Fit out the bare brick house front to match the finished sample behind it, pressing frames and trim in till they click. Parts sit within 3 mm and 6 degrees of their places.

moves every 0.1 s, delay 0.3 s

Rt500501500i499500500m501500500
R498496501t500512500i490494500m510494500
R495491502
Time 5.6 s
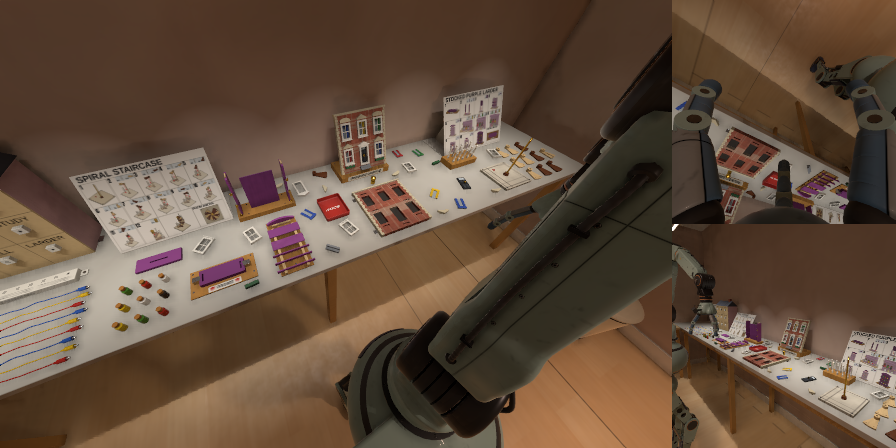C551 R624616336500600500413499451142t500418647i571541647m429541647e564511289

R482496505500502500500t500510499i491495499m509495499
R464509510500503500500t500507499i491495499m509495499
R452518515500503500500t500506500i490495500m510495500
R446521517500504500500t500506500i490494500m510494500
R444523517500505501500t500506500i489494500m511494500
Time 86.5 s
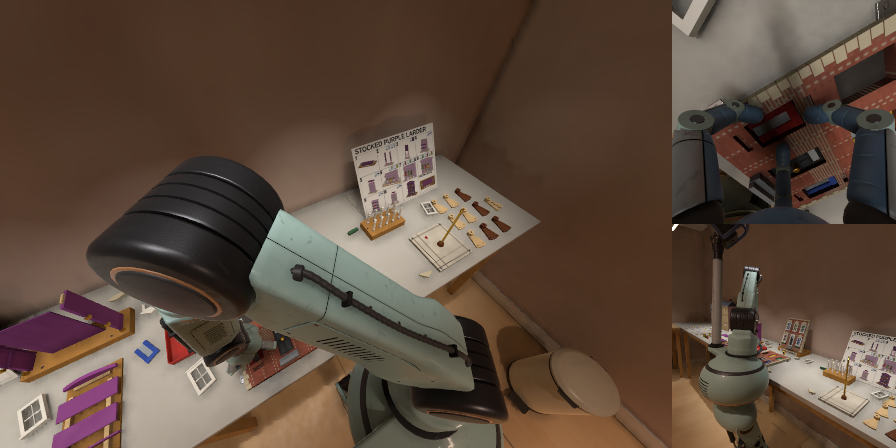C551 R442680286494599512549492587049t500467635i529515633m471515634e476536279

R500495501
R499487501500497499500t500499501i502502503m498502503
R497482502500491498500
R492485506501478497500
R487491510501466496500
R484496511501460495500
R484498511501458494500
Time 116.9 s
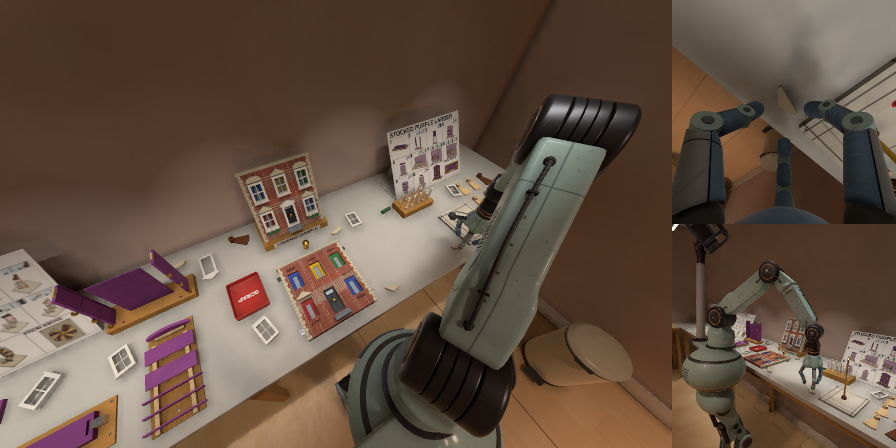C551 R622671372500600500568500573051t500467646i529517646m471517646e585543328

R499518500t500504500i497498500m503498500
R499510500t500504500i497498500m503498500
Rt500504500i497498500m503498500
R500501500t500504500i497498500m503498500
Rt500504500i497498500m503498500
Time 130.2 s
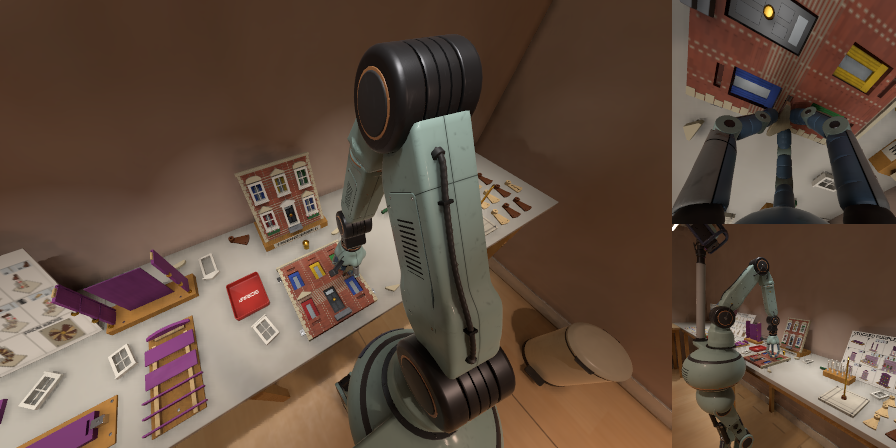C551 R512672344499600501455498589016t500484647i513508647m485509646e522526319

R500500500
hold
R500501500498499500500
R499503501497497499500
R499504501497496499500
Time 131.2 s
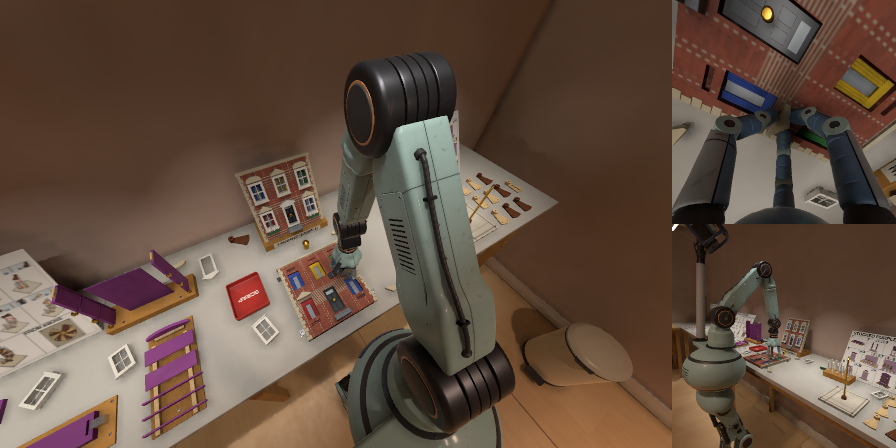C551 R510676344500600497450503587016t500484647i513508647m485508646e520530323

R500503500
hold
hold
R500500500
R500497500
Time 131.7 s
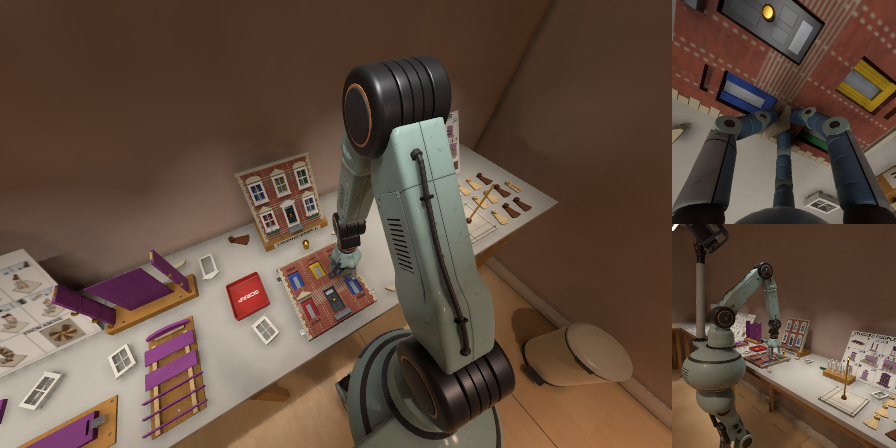C551 R510677344500600496449504586016t500484646i513508647m485508646e519531324

R500496500
R500495500t500508497m502496499
R500496500
hold
hold
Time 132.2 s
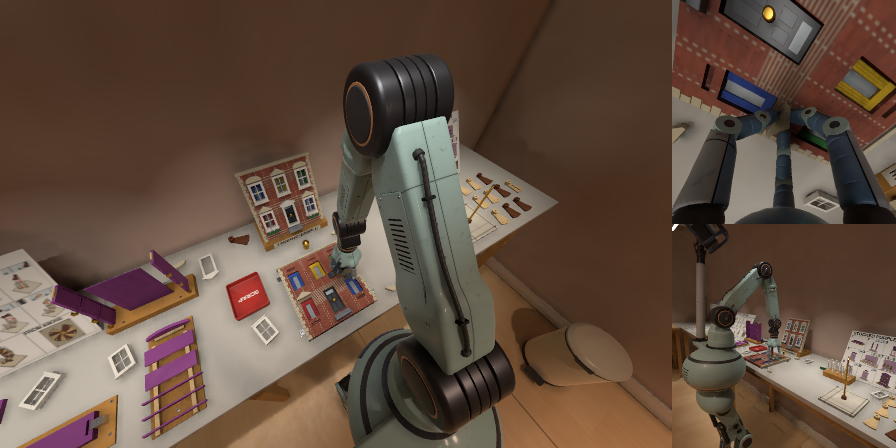C551 R510676344500600496449504586016t500484647i513508647m485508646e520530323

hold
R500503500500498501500
R500505500499497501500
R500504501499498501500
R500503501
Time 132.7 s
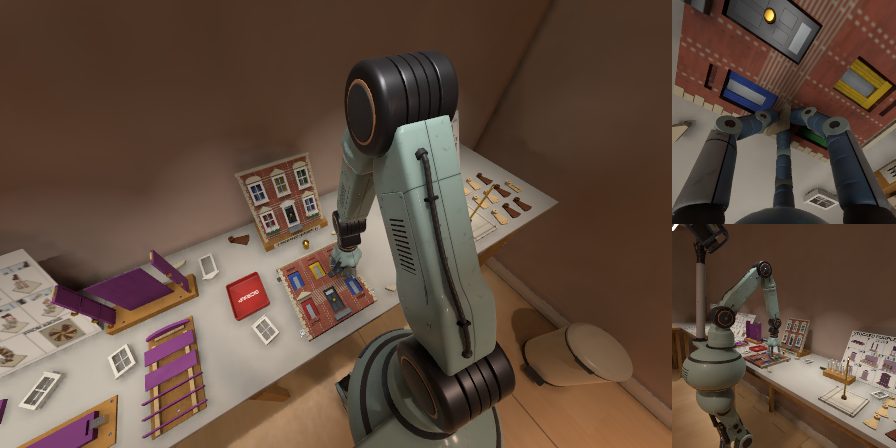C551 R510675344500600496449503586016t500484647i513508647m485508646e520529322

R501503500
R500503499
R500502499
hold
hold
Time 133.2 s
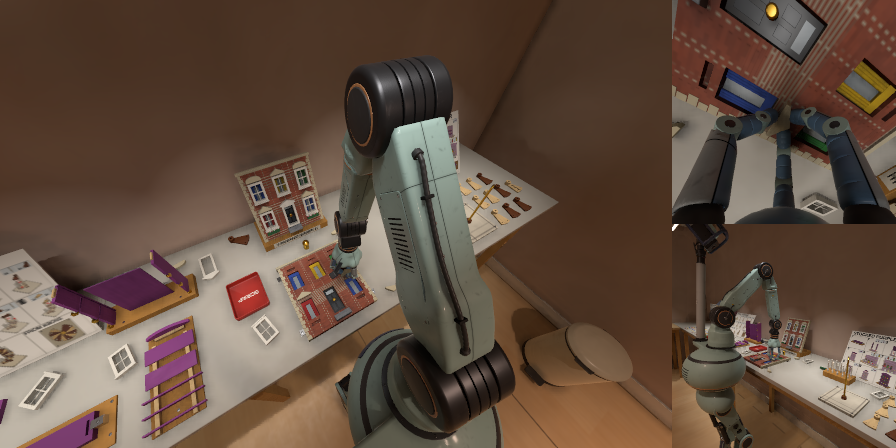C551 R510677344499600495447504585016t500484647i513508647m485508646e520531324

Rt500504498i498497498m501498499
R500502500t500499500i500499500m500499500
R500501500t500498500i502501500m498501500
R500500500t500496500i504502500m496502500
R500498499t500490499i511506500m490506500
R500495500t500482499i520511499m480511500
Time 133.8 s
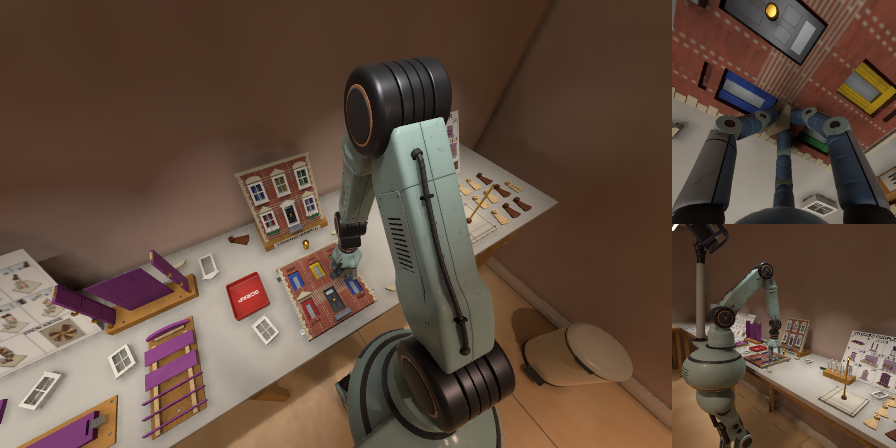C551 R510678344499600495447503585017t500483647i513508646m485508646e520532325

R500487502500497500500t500486500i515508500m487508501
R499481507500491500500i509505500m493504501
R497484516501478501500
R495490526501465501500m501500500
R495495531501460501500
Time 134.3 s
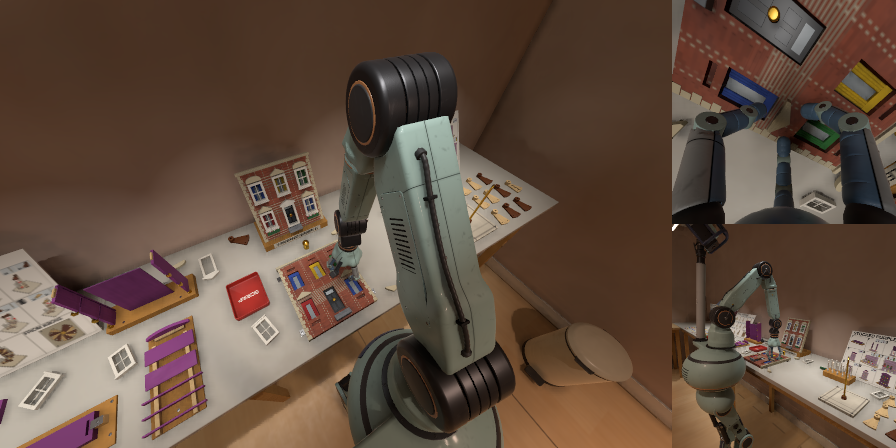C551 R510675344499600495445504584052t500467646i529517646m470517646e521529322

R495497531502458501500
R495497531502458501500
R495496531501458501500
R495496531501457501500
R495497531502457501500
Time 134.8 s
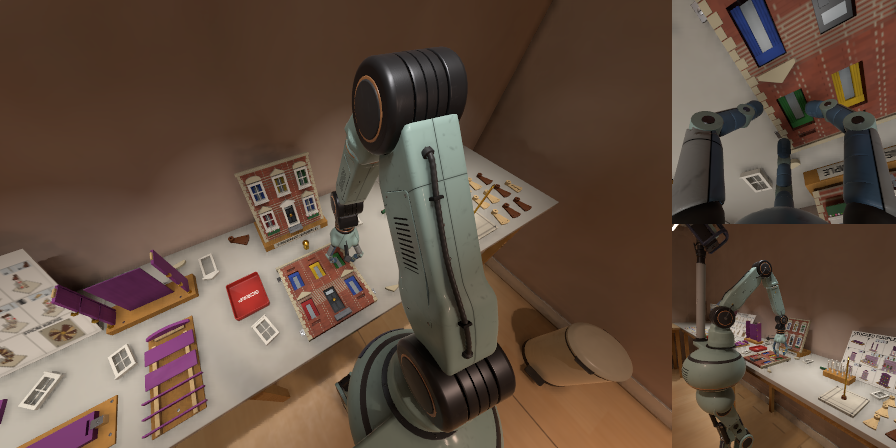C551 R508669357499600496407501536055t500465647i531518646m469518647e522529323

R494497531502458501500
R494497530501458501500
R495497530502458500500
R496497530502459500500
R495499530502459500500
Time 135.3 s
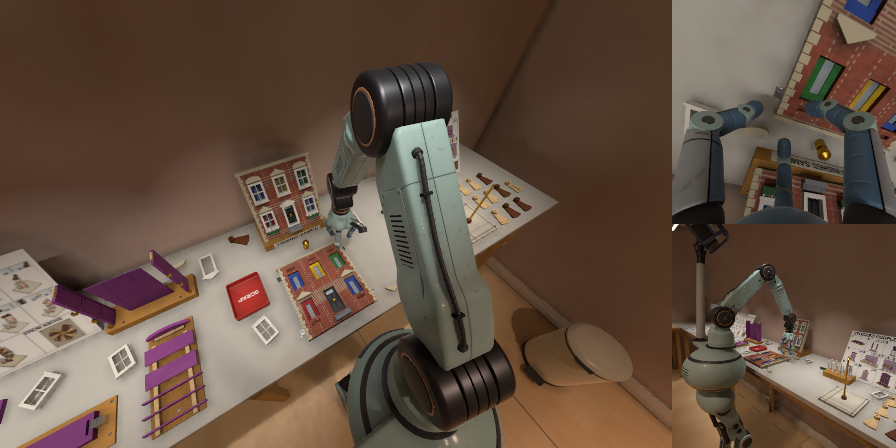C551 R505667375499600498410498457055t500465647i531518646m469518647e522534328

R495504527501463500500
R497510519501475500500
R499514509501488500500
R499509502
hold
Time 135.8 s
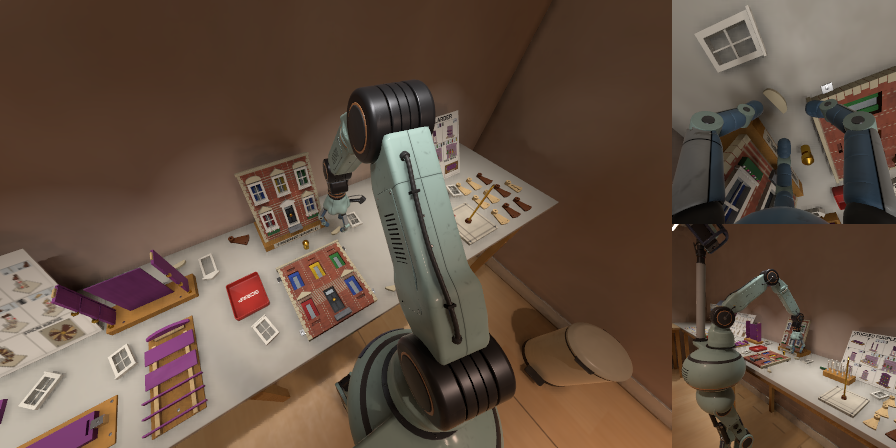C551 R502667391500600499465499406055t500465647i531518646m469518647e521541335

R500500500
hold
hold
hold
R500507499500499500500t500506500i496498500m504497500
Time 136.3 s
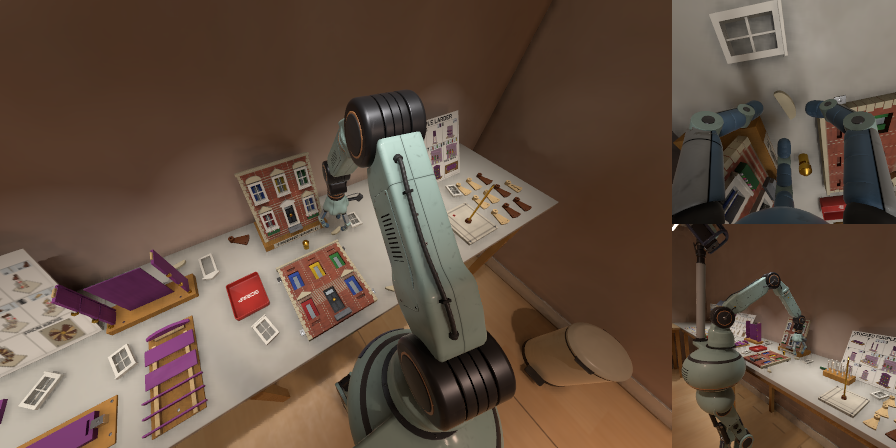C551 R502671393500600500476500403055t500465647i531518646m469518647e520545337

R499515499
R499521500500499501500t500506500i496498500m504497500
R499522500500499501500t500506500i496498500m504498500
R500517500t500506500i496498500m504498500
R500511499t500506500i496498500m504498500
Rt500506500i496497500m504498500
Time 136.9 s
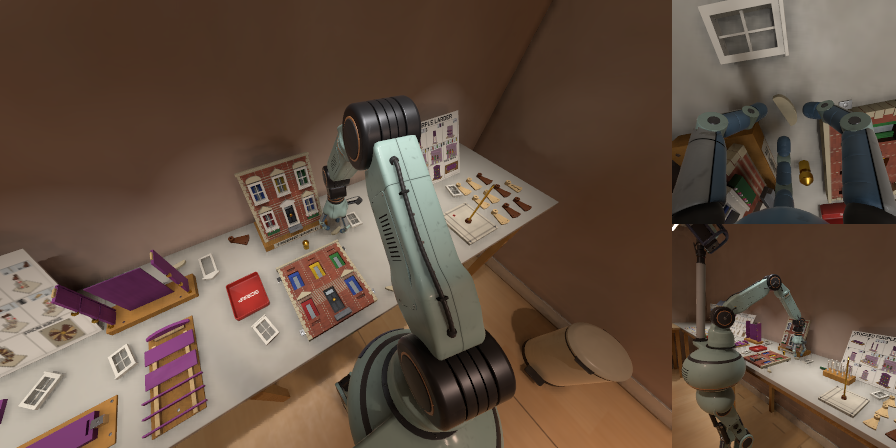C551 R502677393500600500477500403046t500470647i528516646m473515647e520548339

R500501500t500506500i497497500m504498500
Rt500506500i496498500m504498500
Rt500506500i496498500m504498500
Rt500506500i496498500m504498500
Rt500506500i496498500m504498500
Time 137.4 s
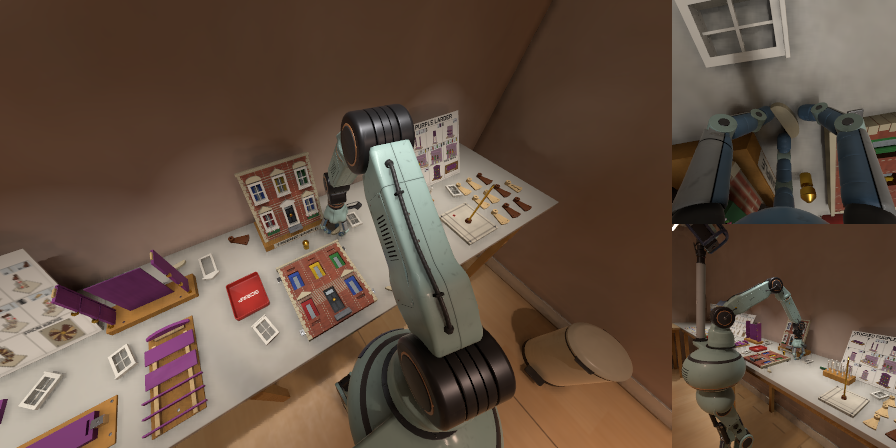C551 R502682393499600500477500403032t500480647i522513646m478513647e519551341

Rt500500499i501500500m504497500
Rm505497500
Rt500499499m505497500
Rm505497500
R500499500m505497499
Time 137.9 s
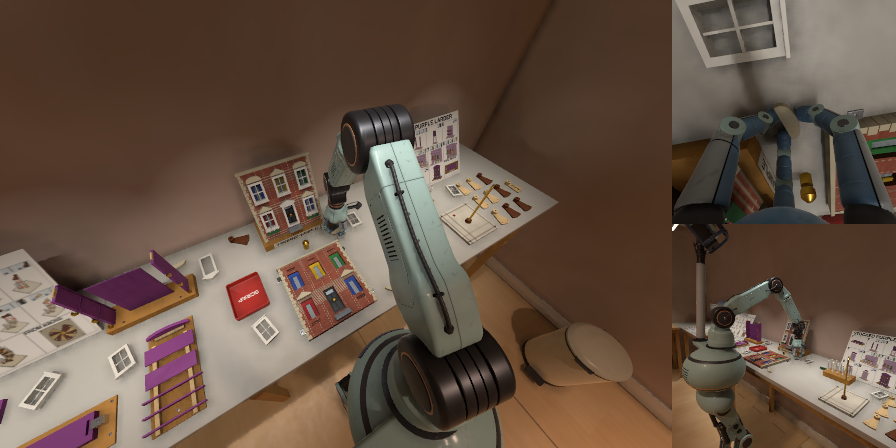C551 R502682393499600500477500403022t500486648i520512647m483510647e519551341

R500493500m506497499
R500485499500502500500m506497499
R500476496500513500500i498499499m502500499
R499472493500525500500t500504498i494497497m505498497
R499480491501533500500t500506498i491495497m506497496
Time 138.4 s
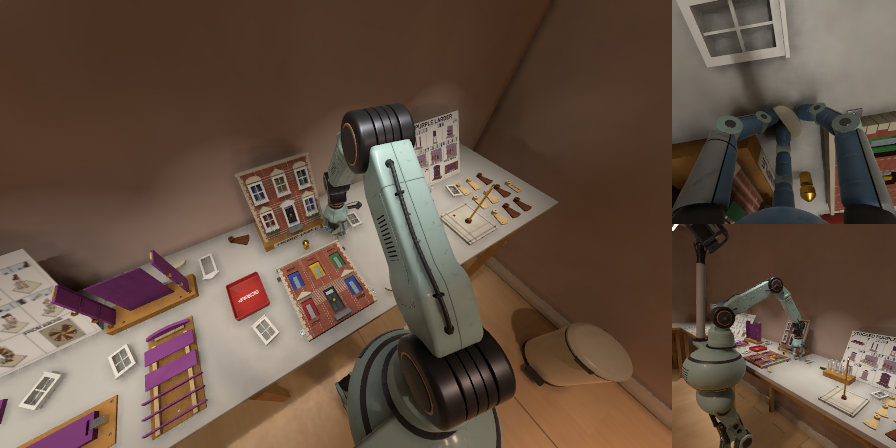C551 R502681393499600500477500403019t500485647i522512647m489505647e519551341

R499491489501539501500t500505498
R498497489500541501500i492496497m506499497
R498499489500542501500
R498500489500541502500m506501498
R498500488500541502500
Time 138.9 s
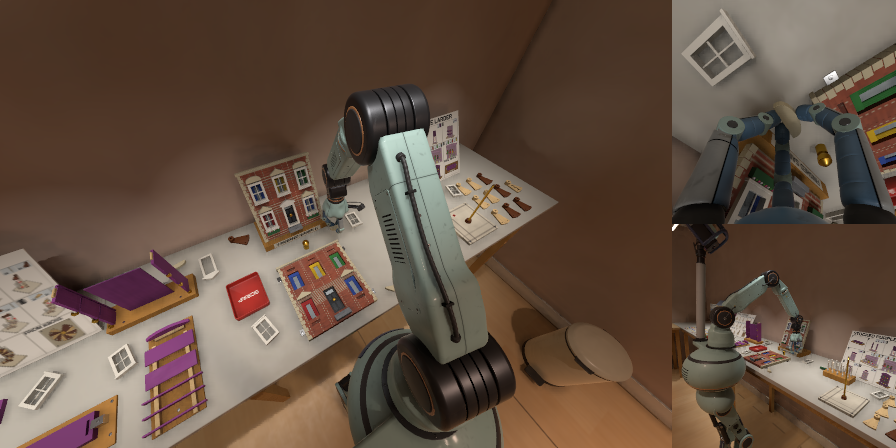C551 R501670389499600502434501424014t500488645i521512647m491502645e520541334

R499500488500541502500
R499500489500541502500
R498500489499541502500
R498500488499541502500
R499500488500541502500m506501498
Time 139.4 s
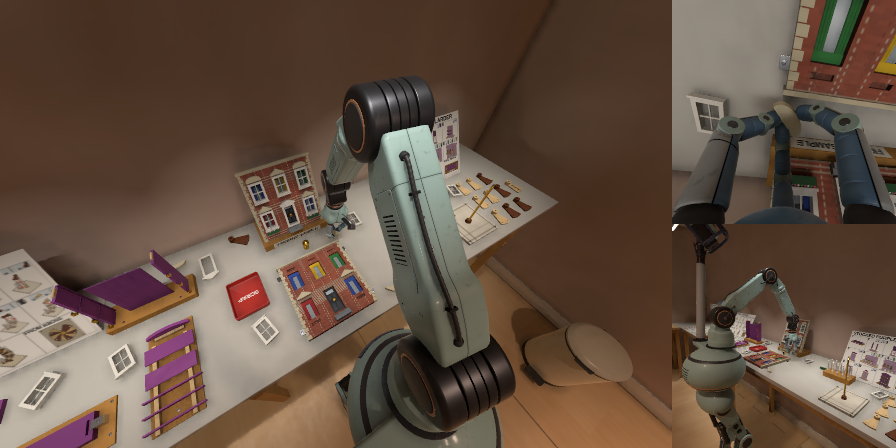C551 R500670383498600504400498494014t500488645i521512647m491502645e520538331

R499500489500541503500
R498500489500541503500
R498500489499541503500
R498500488499541503500m506501498
R499500489500541503500
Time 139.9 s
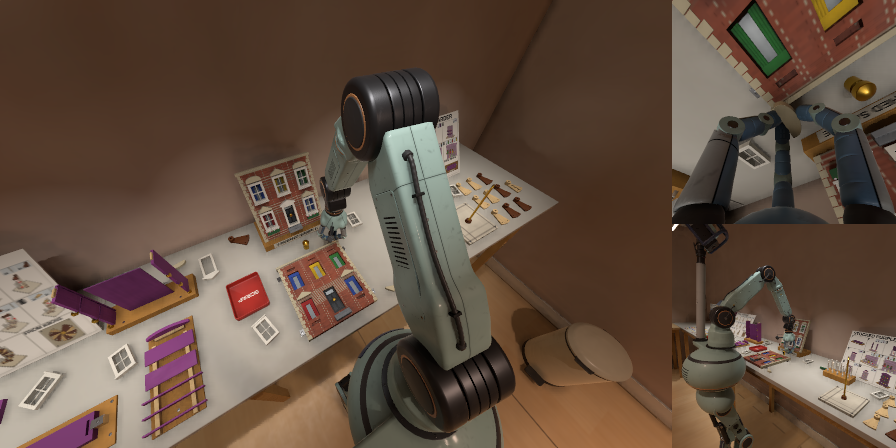C551 R500670377497600505425495566014t500488645i521512647m492503645e519535328

R499500488500542503500m506502498
R498500488499541504500i491496497
R498502489499539504500
R499506490499535503500t500501500
R499511494500522502500
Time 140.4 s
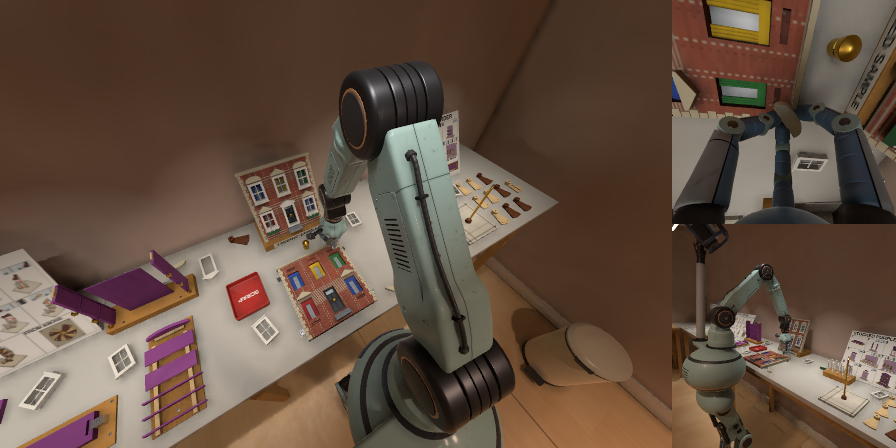C551 R499670370497600507495493600014t500488645i521512647m492503645e518532325

R500514498500509501500
R500510500t500501499i491496496
hold
hold
hold
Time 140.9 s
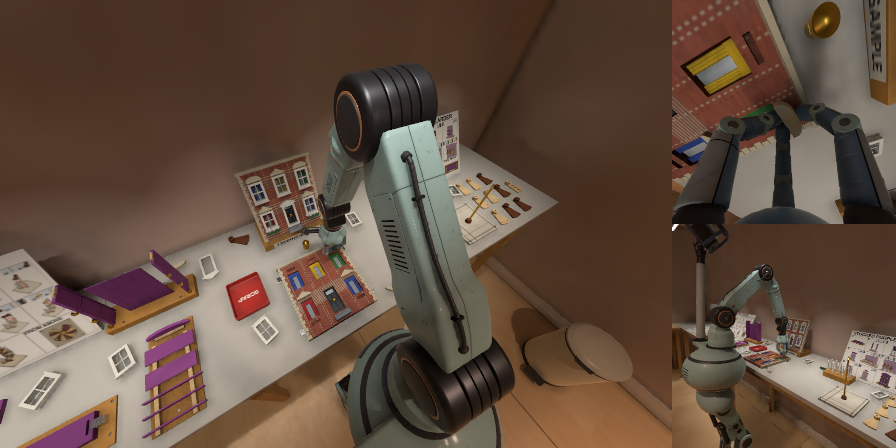C551 R498674366496600508544494589014t500488645i521512647m492503645e517534326

R501503499500502499500
R501505499499504497500
R500506499
R500505500500501499500
R500504500
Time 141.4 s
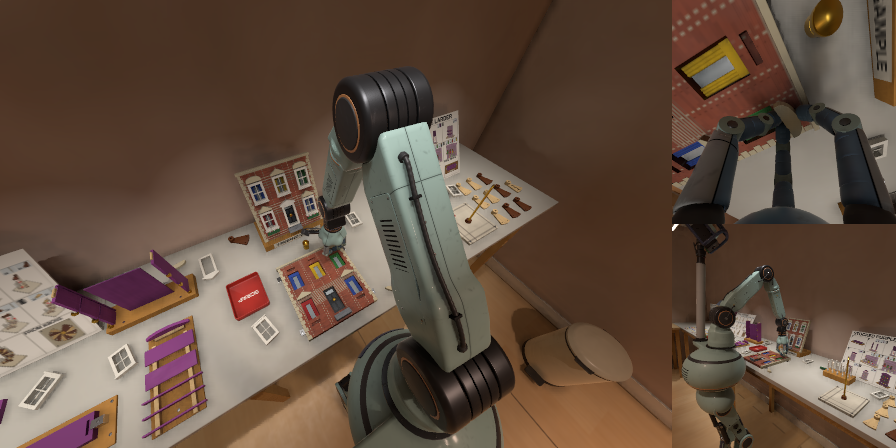C551 R498675366497600508546494589014t500488645i521512646m492503645e516535327

R500503500
hold
Rt500500501
hold
hold
